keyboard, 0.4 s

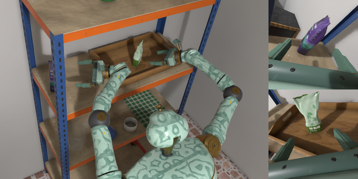R 249 1056 1366, -83 43 35, 39 1 92, 104. L -146 1021 1136, -96 26 8, -3 -39 92, 110. Camera 1157, 8 69 72, 99 -12 0

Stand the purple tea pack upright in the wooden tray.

L> a6 f2 w1 k18 e4 j8
